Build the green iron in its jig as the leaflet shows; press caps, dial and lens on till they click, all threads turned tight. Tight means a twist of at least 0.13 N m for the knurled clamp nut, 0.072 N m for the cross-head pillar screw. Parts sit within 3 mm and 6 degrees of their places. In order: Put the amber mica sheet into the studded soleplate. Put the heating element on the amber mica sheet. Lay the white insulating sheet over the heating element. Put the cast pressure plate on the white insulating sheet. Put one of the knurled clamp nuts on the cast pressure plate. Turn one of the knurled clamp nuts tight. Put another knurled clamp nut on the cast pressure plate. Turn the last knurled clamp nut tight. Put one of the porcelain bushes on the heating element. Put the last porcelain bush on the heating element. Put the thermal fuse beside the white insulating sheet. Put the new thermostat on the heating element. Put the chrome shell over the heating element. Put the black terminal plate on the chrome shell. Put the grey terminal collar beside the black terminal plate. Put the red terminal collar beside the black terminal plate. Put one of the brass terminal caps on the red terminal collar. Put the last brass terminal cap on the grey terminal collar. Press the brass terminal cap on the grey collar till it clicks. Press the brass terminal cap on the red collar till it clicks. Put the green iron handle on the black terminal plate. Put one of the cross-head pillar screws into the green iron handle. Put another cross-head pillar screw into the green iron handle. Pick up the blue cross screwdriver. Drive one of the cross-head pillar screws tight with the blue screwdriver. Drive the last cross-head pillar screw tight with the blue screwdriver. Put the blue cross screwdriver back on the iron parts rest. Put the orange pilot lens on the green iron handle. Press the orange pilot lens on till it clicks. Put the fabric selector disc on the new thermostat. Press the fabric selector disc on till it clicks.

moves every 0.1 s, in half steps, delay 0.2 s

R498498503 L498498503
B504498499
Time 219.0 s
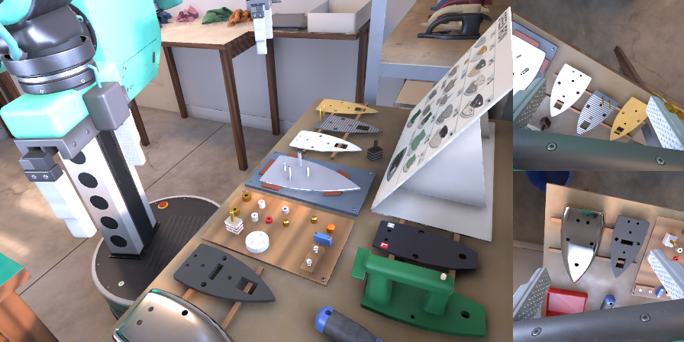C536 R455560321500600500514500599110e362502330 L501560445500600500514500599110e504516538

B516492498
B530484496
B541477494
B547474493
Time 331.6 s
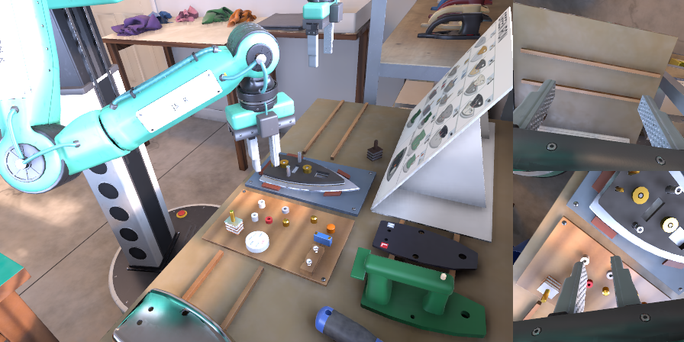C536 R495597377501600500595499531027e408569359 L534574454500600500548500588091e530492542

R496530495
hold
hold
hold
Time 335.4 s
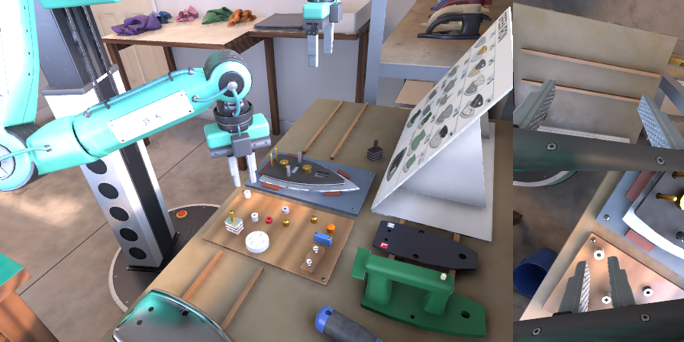C536 R485608380500600500597500524021e394569363 L534574454500600500548500588091e530492542

R497520501
hold
hold
hold
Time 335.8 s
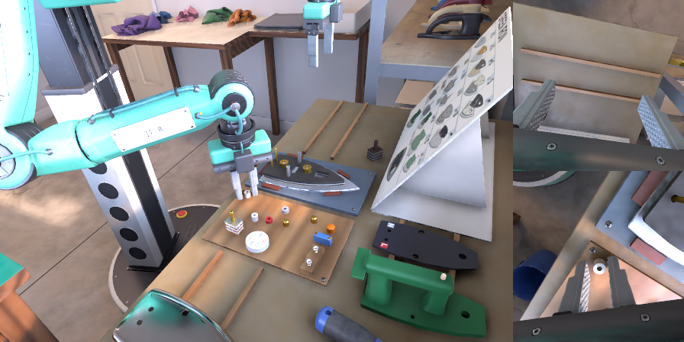C536 R485615380500600500597500524021e393569364 L535574454500600500548500588091e530492542

R499498502500500500488
hold
hold
hold
hold
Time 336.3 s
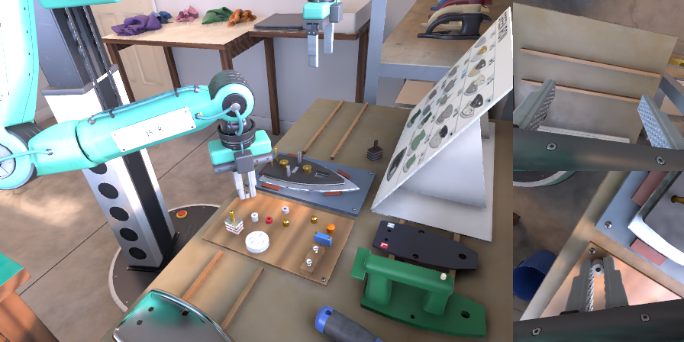C536 R485615380500600500597500524012e393569364 L535574454500600500548500588091e530492542

hold
R499468502
R501436503
R510418514
R521418530
R539442555e574518521
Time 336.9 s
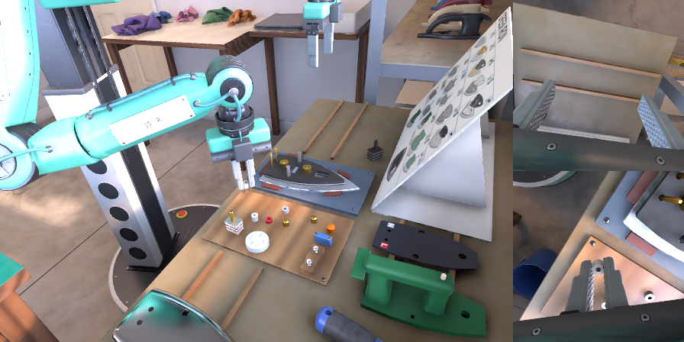C536 R485607381500600500597500524012e394569364 L535574454500600500548500588091e530492542

R555468575e586520536
R563484584
R559492582
R539514558
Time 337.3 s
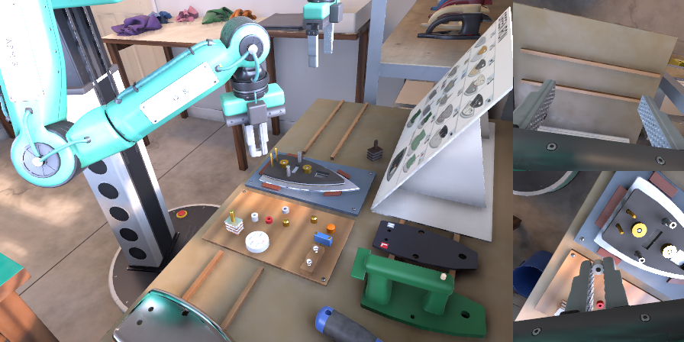C536 R494596393500600500597500524012e407572368 L535574454500600500548500588091e530492542

R519532531503500499500
R505526510
R499510502
hold
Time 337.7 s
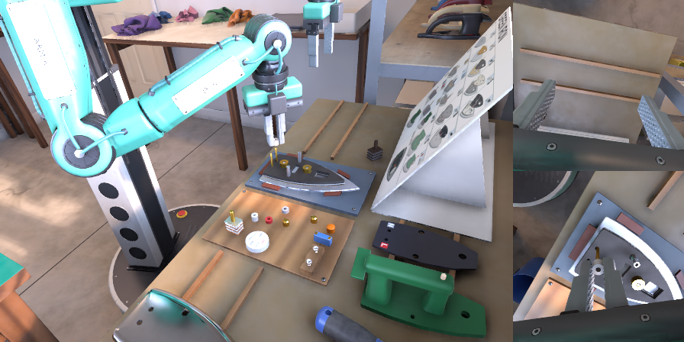C536 R502600403500600501597500524012e417575376 L535574454500600500548500588091e530492542

hold
hold
R497504501498500499500
R496510500
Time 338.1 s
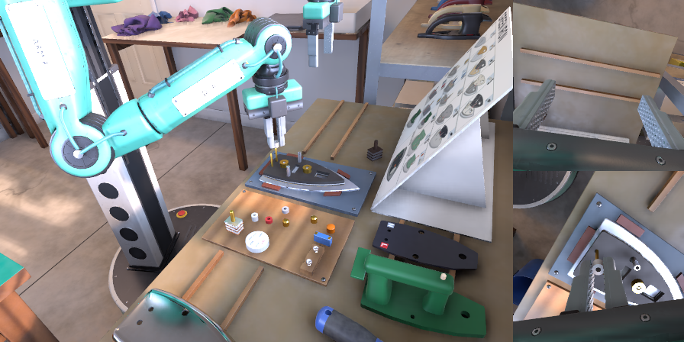C536 R502601403500600501597500524012e417575377 L535574454500600500548500588091e530492542

R496516500
R496518500
R497522501
R497526501
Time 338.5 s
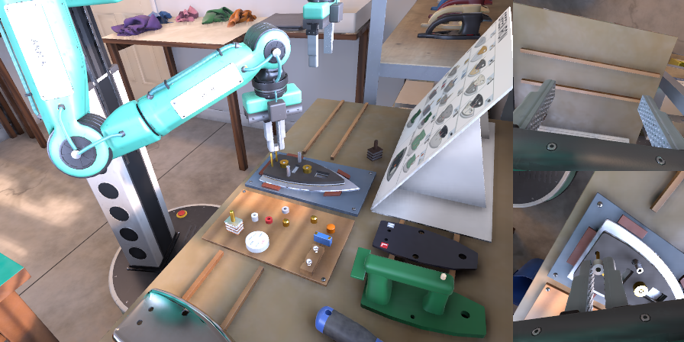C536 R502603403500600501597500524012e416575377 L535574454500600500548500588091e530492542

R499528502
R497524501
R497514501
hold
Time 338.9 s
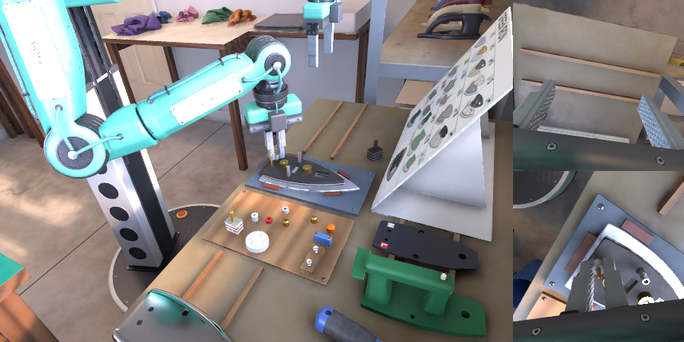C536 R502609403500600501597500524012e414575377 L535574454500600500548500588091e530492542

hold
hold
R500500500500500500509
hold
R499498502
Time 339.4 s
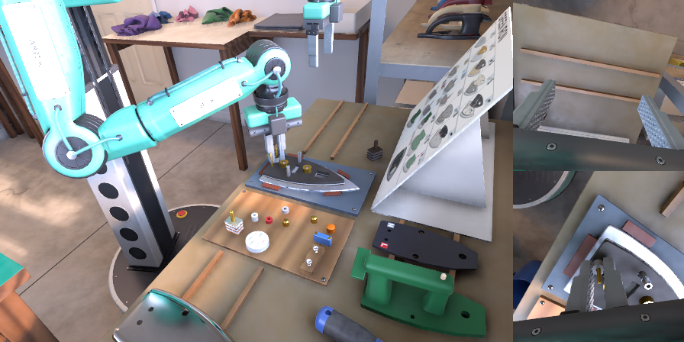C536 R501610403500600501597500524013e413575377 L535574454500600500548500588091e530492542

hold
R497482501
R498456499e517498492
R498438496500494500500
R496438488500486500500
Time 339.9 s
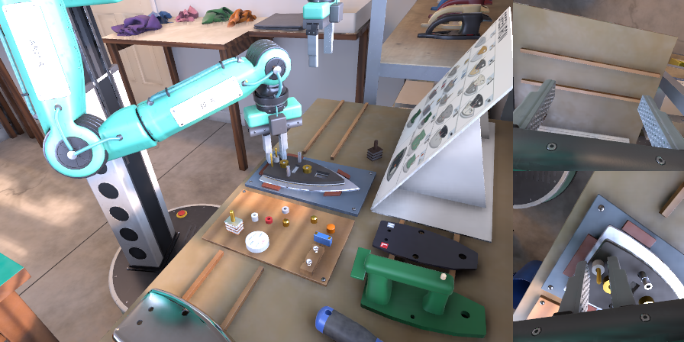C536 R501609403500600501597500524021e414575377 L535574454500600500548500588091e530492542

R490456470500464500500
R483478449500436500500
R477494431500416500500
R476498426500408500500
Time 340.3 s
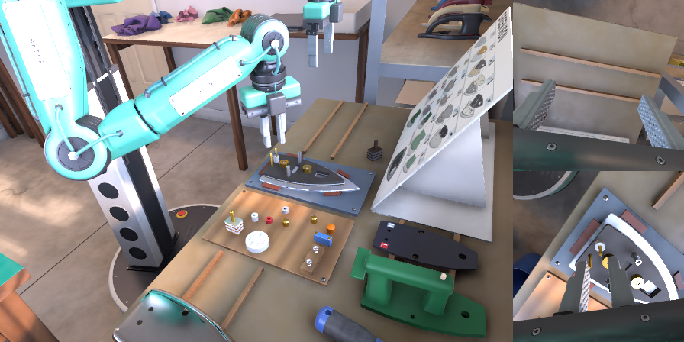C536 R501598400501600501593499536021e417573371 L535574454500600500548500588091e530492542

R476498426499404502500
R475496427499406502500
R474496429500408500500
R475496427500406500500
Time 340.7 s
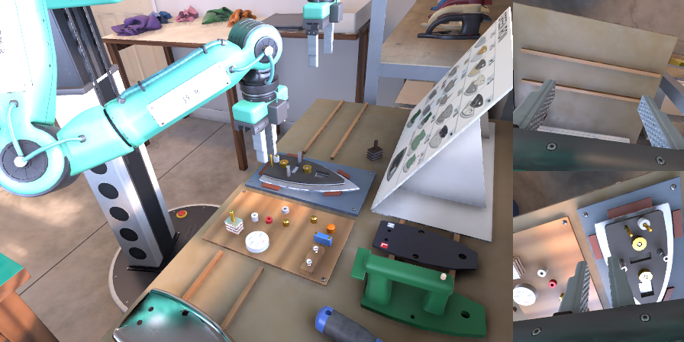C536 R496597385500600500552500585021e413563348 L534574453500600500548500588091e530492542

R475496430500406500500
R477498436500410500500
R483510452500432500500
R490532475500466500500
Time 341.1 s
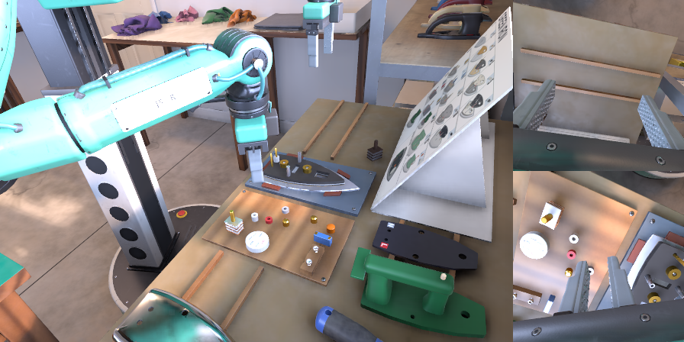C536 R491597370500600500487500599021e408546327 L534574454500600500548500588091e530492542

R494536494500490500500
R497520501
hold
hold
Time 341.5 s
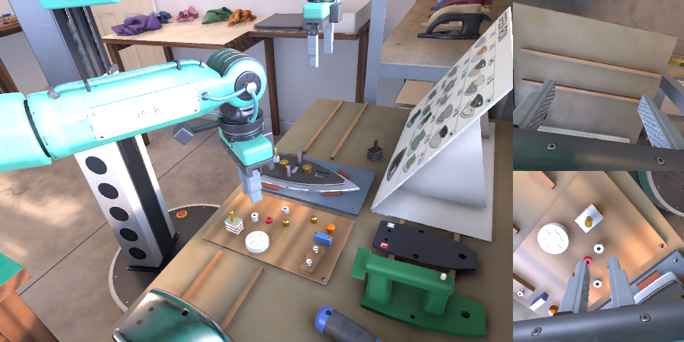C536 R489602363500600500457500590021e406540322 L535574453500600500548500588091e530492542

R498516503
R498534503
R498542503
R501540503
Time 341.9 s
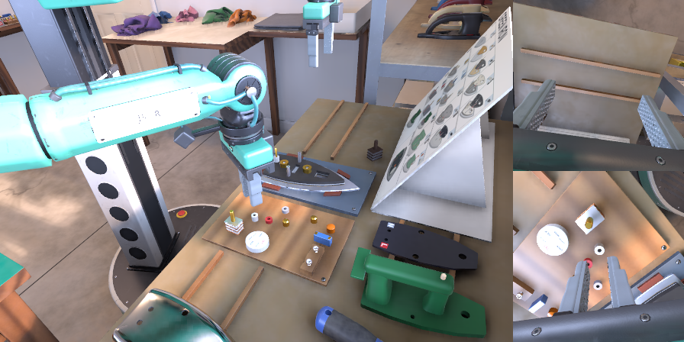C536 R489604363500600500457500590021e406540322 L534574453500600500548500588091e530492542

R501536503
R499528502
R498516503
hold
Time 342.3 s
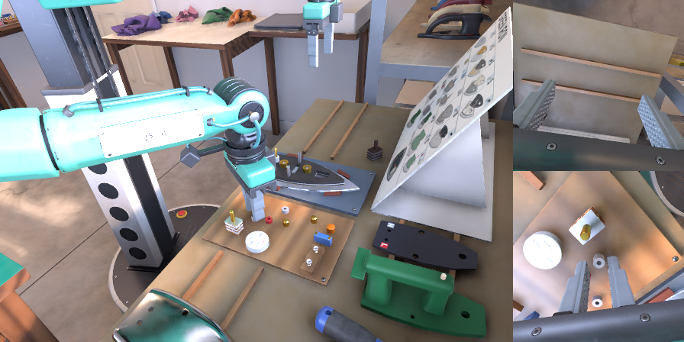C536 R490613363500600500457500590021e406543325 L535574453500600500548500588091e530492542

hold
hold
R497498501500500500489
hold
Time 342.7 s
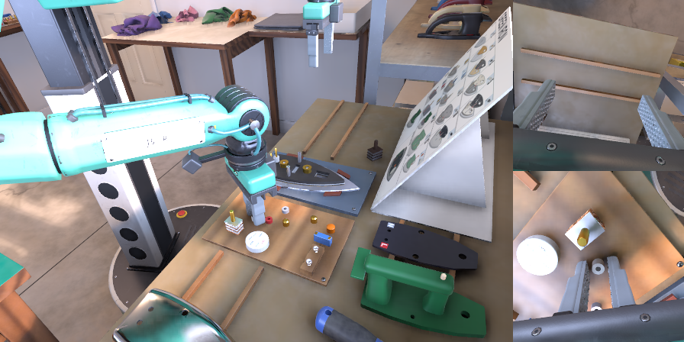C536 R489615363500600500457500590021e405544325 L535574453500600500548500588091e530492542

hold
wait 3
R499468502
R500438504
R505420515
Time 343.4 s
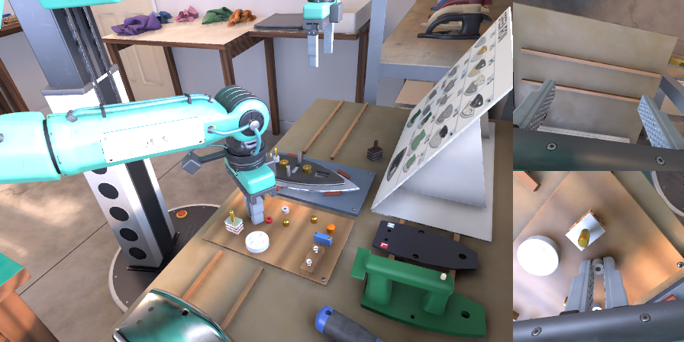C536 R489615363500600500457500590012e405544325 L535574453500600500548500588091e530492542

R509420531
R517442560500496500500
R523470588500494500500
R525486599500494500500
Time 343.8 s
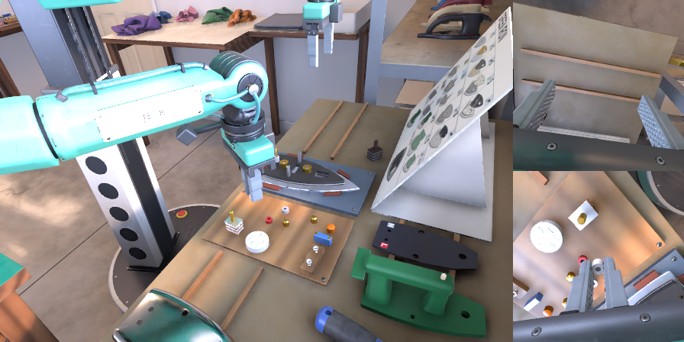C536 R490601366500600500457500590012e407541323 L534574453500600500548500588091e530492542

R527490600500494500500
R525492599
R524494593503496499500
R516514565503496499500
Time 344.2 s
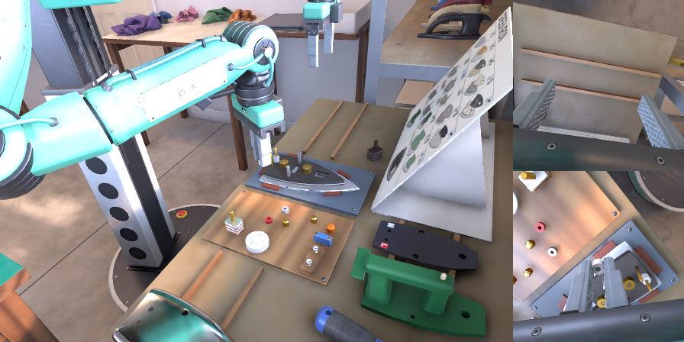C536 R496596385500600500453500588012e419551332 L535574454500600500548500588091e530492542

R507532530
R498528511
R498510503
hold
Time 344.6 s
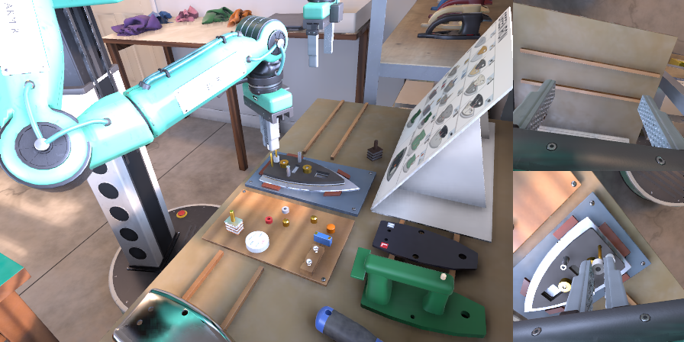C536 R499599399500600501451499587012e426557341 L535574454500600500548500588091e530492542

hold
R498504499498500499500
R498510499
R497516501
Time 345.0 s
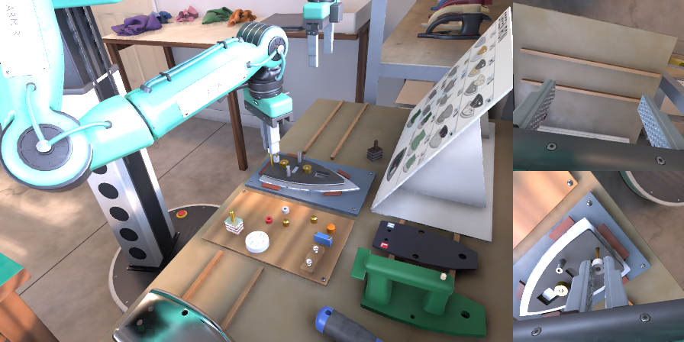C536 R499601399500600501451499587012e426558342 L535574454500600500548500588091e530492542

R497520501
R499522502
R499524502
R499526502
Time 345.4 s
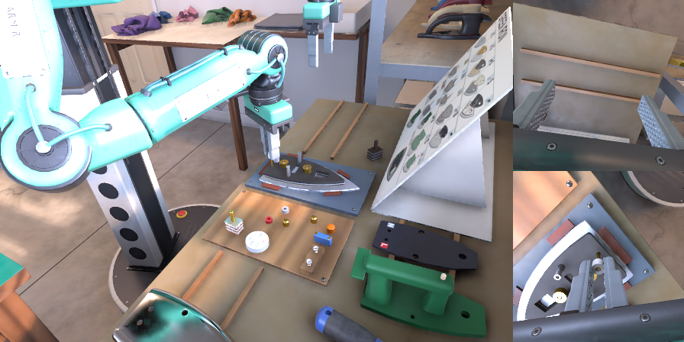C536 R499605399501600501451500587012e425558342 L535574454500600500548500588091e530492542

R497524501
R497514501
hold
hold
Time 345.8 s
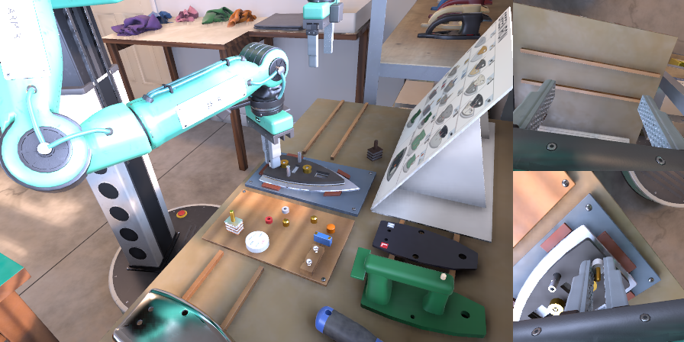C536 R499610399501600501451500587012e424559343 L535574454500600500548500588091e530492542

R499500502500500500509
hold
R499498502
hold
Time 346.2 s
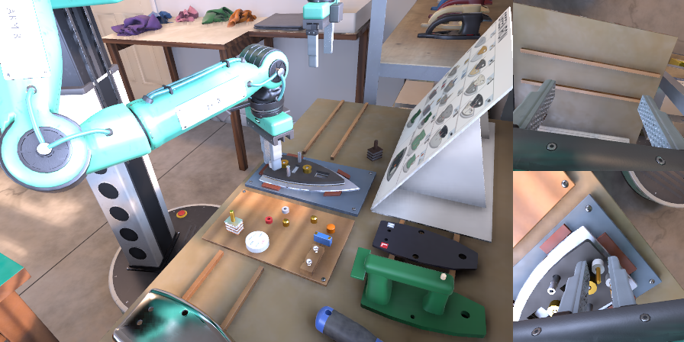C536 R499610399501600501451500587021e424559343 L535574454500600500548500588091e530492542

R499482502
R499456502
R502442494500504500500
R506446480500512500500
R515462457500526500500
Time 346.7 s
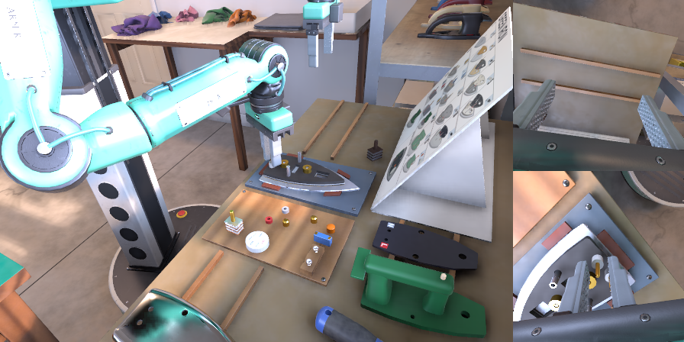C536 R499606399501600501451500587021e425559343 L535574454500600500548500588091e530492542

R525482431500540500500
R530496410499550502500
R532500404499554502500
R532500404498554499500
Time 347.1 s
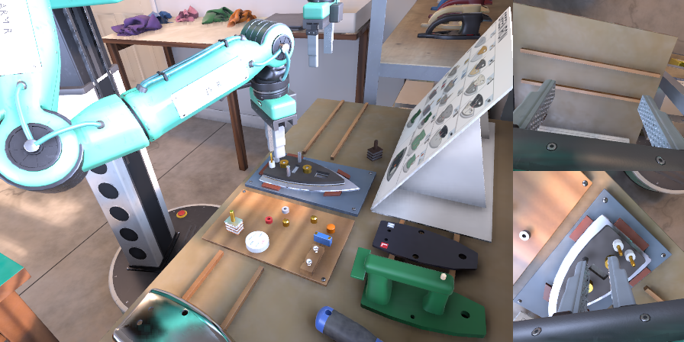C536 R503599390501600501467500594021e425556340 L535574454500600500548500588091e530492542

R531498406498556499500
R531498406498556499500
R534498405498556499500
R532498409498552499500
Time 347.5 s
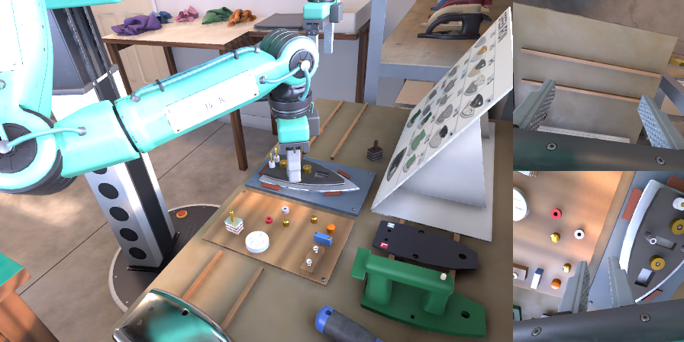C536 R510599370500600500506500600021e423555337 L535574454500600500548500588091e530492542

R529498417499550502500
R521510437499538502500
R509532470498518499500
R500536493
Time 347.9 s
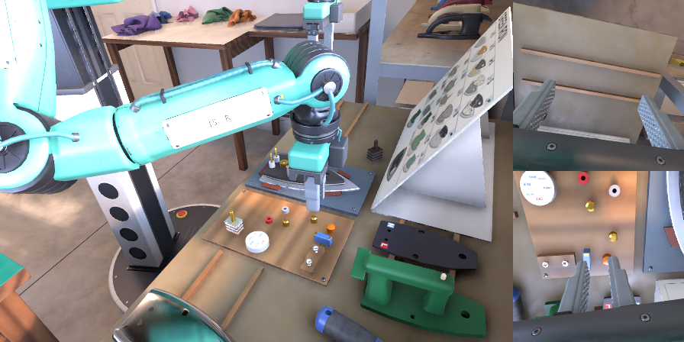C536 R517599350500600500544500590021e425554337 L535574453500600500548500588091e530492542

R498520503
hold
hold
R499496502
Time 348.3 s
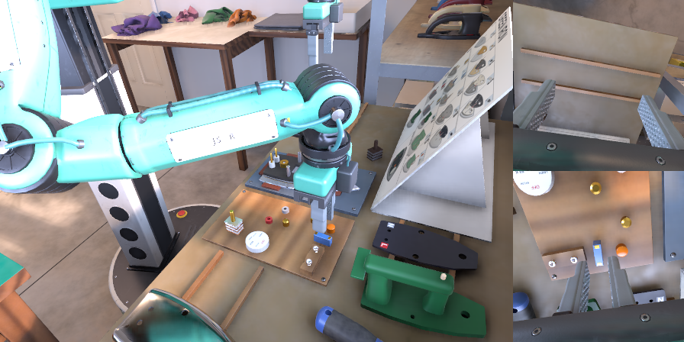C536 R518605346500600500551500586021e425555338 L534574453500600500548500588091e530492542

hold
R497494501500500500496
R498474499500504500500
R501460498500510500500
R501484498
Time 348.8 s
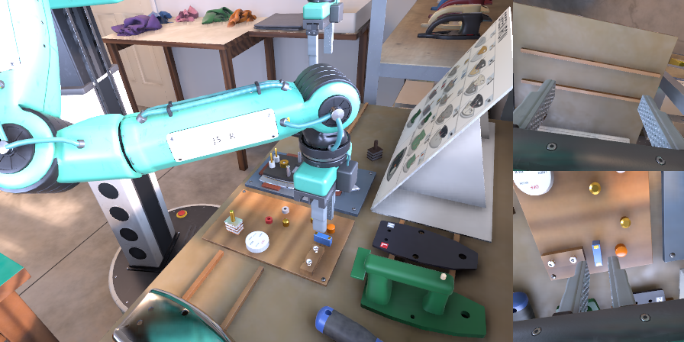C536 R518604346500600500551500586021e425555338 L535574453500600500548500588091e530492542

R499522502500504500500
R497526501
R497508501
hold
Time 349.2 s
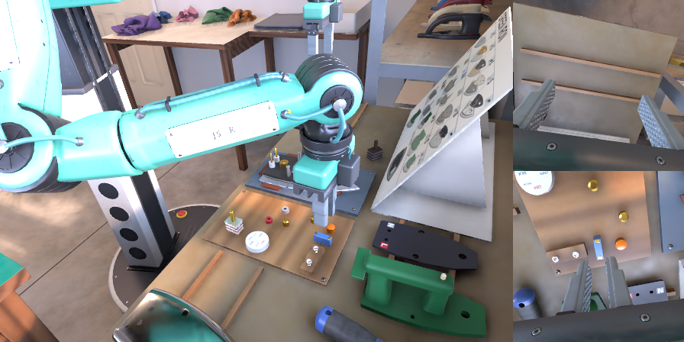C536 R518603346500600500555500583017e425555338 L535574454500600500548500588091e530492542

hold
R499518502
R499538502
R498544503
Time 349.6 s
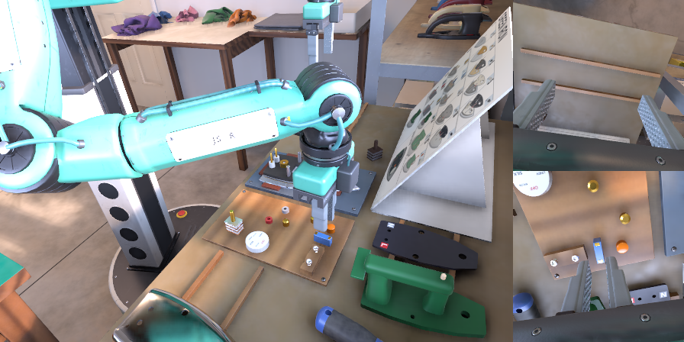C536 R518604346500600500555500583017e425555338 L534574454500600500548500588091e530492542

R498534503
R498518503
R499504502
hold
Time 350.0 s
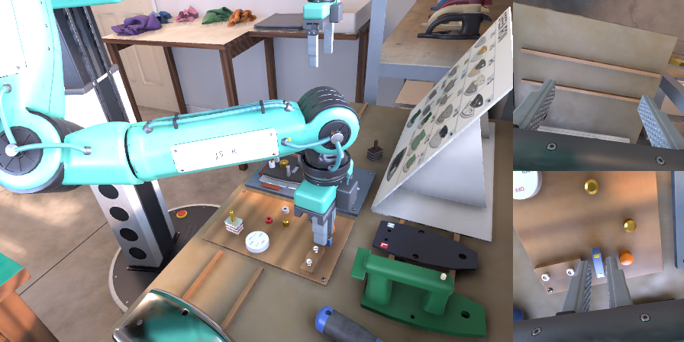C536 R518613346500600500555500583017e425557340 L535574453500600500548500588091e530492542

R497498501
R497498501500500500491
hold
hold
hold
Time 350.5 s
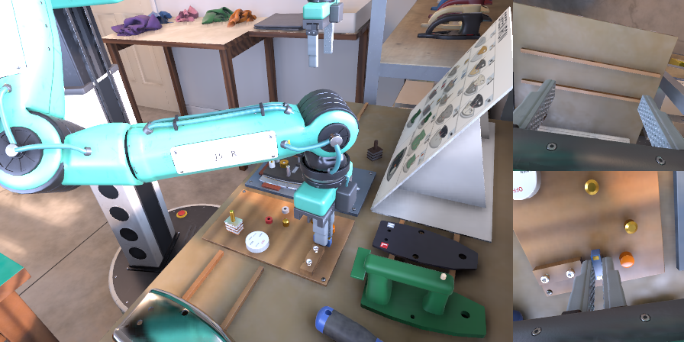C536 R518613346500600500555500583009e425557340 L535574453500600500548500588091e530492542

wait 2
R499466502
R500434504
R499420513498502499500
R495426530500510500500
R491450551500540500500
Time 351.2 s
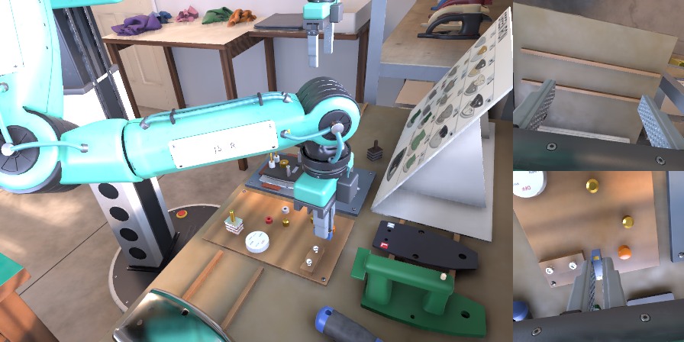C536 R518607346500600500555500583009e425556339 L535574453500600500548500588091e530492542

R488476571500572500500
R485494592500588500500
R484496604500592500500
R484498608500594500500
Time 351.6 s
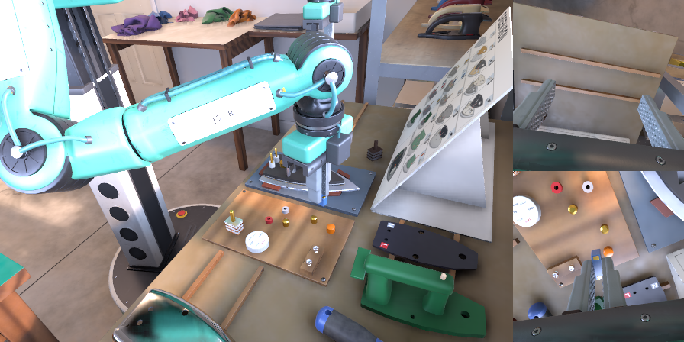C536 R517596355500600500576500565009e426559344 L534574453500600500548500588091e530492542

R482498607500594500500
R483498605500592500500
R484502601500588500500
R486514579500568500500
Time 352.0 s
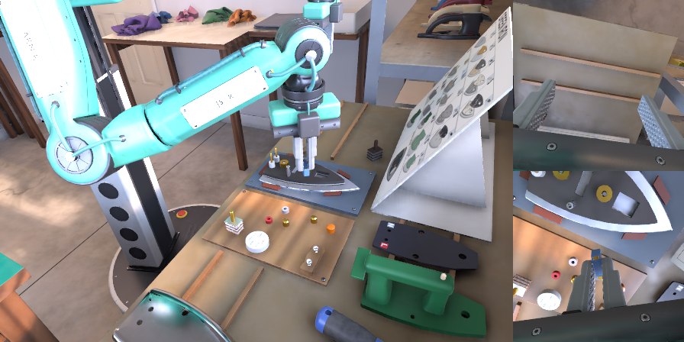C536 R514596377500600500600500502009e425571367 L535574454500600500548500588091e530492542

R488530556500548500500
R495546527498524499500
R496556510e485502509
R498538499500500500500e493500496
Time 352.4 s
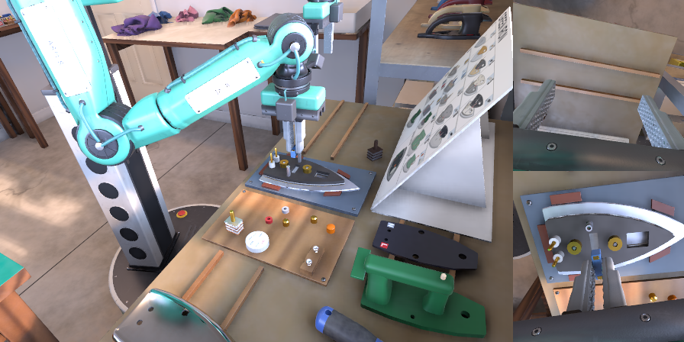C536 R511599394500600500588500453009e423577389 L535574454500600500548500588091e530492542

Re500500496
hold
hold
hold
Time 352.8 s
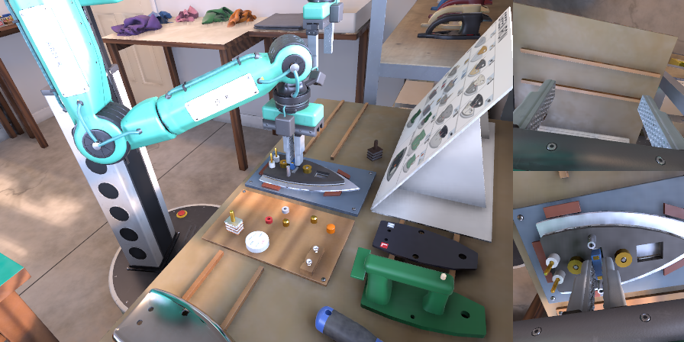C536 R511607395500600500587500450009e421577390 L535574454500600500548500588091e530492542

hold
R498504499
R498506499501502498500
R498506499
R497504501
